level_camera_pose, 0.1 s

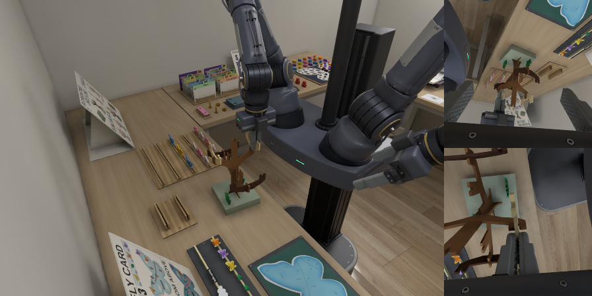R 83 519 740, 0 100 0, 92 0 39, 3. L 310 417 486, -52 73 44, -64 0 -77, 110. Base. Camera 731, -2 58 81, 100 4 0
R521630435500600500592500539003 L578604371448573544436500423110 B500500500

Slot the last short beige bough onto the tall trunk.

R521633435500600500592500539000
